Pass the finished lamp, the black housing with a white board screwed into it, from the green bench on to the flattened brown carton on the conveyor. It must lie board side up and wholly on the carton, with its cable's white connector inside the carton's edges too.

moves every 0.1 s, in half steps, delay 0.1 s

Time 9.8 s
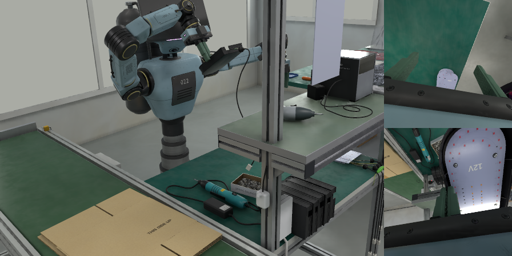C521 R512579632540582459572500570002e435553607 L588628693500600500573500568110e591597763

hold
hold
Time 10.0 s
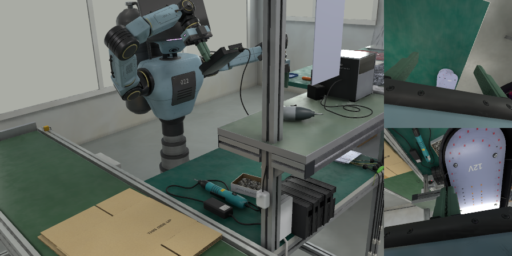C521 R512579632540582459572500570002e435553607 L588628693500600500573500568110e591597763

hold
hold
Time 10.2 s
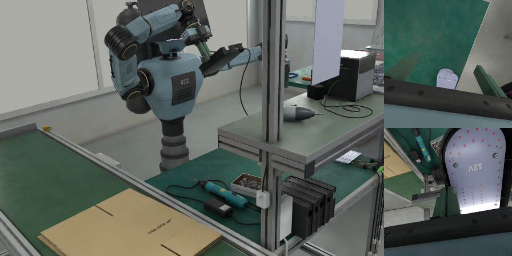C521 R512579632540582459572500570002e435553607 L588628693500600500573500568110e591597763

hold
hold
